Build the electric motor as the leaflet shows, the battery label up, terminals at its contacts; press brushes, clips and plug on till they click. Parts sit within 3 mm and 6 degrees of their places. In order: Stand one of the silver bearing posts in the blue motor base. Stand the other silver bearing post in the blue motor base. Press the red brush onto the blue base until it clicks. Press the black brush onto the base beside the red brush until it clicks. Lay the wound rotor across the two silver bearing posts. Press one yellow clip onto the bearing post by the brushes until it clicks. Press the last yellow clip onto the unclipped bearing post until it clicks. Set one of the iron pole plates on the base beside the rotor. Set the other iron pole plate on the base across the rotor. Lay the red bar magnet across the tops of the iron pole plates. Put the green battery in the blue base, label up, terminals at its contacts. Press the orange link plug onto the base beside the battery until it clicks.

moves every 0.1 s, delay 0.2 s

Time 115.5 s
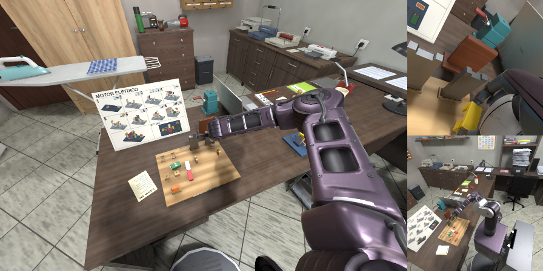C546 R517628364501600501503499600019t513517604i514560606m505538552r492535548l482534543e573552314 E487546

R546489516500489500500
R540491514500491500500e525501482
R531494512500494501500e518503486
R523498507500496500500e511502491
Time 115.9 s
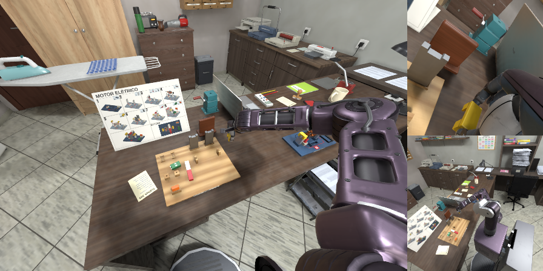C546 R536625371501600501486499599019t514518604i514560606m505538552r492536547l481535542e586552306 E487546

R513500504e506501495
R506500501
hold
R499499499500500500500
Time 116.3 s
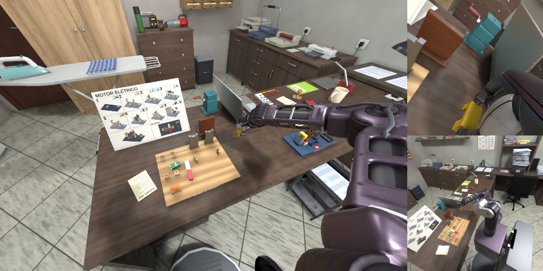C546 R544624374500600501481499598019t514518604i514560606m505538552r492536547l481535542e589553303 E487546

hold
hold
B500499500
B503494497
B507483492
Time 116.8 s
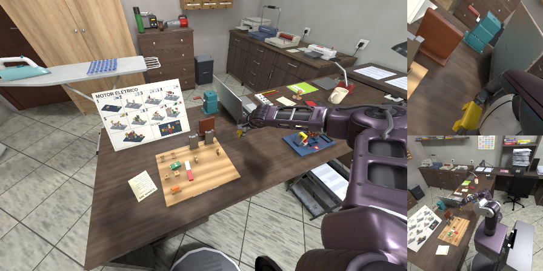C546 R545624374500600501481499598019t514518604i514560606m505538552r492536547l481535542e589553303 E487546

B512471486
B516460480
B519452476
B521446474
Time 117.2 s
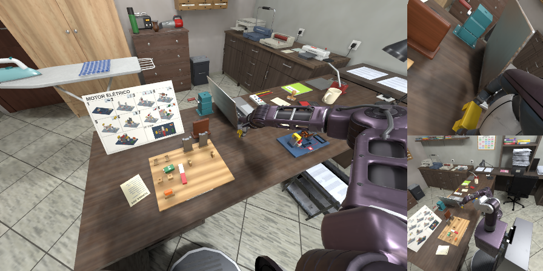C546 R545624374500600501481499598019t514518604i514560606m505538552r492536547l481535542e590553304 E487546

B522444472
B523444472
R499500499 B521448474
B519453477
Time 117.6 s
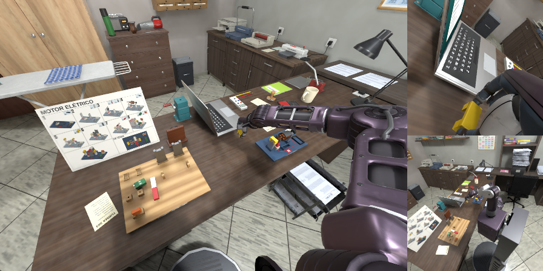C546 R545625374500600501481499598019t514518604i514560606m505538552r492536547l481535542e586553302 E487546

B515463482
B510474487
B505486493
hold
